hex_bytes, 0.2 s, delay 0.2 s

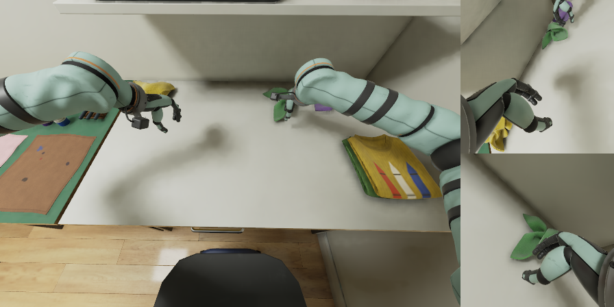R 199 378 405, 0 100 -1, 26 1 97, 35, tips 13 15 105, 18 63 106, 3 63 105. L -171 329 309, 0 100 0, -48 0 -88, 37, tips 12 -15 104, 18 -64 105, 4 -64 105. Base. Head 0 41. Camera 1221, 0 85 53, 100 0 0

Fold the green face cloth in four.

8468388ED80080080091A8008008008008008008008008008008008008008008008C4800800800800800800800800800800800800800800
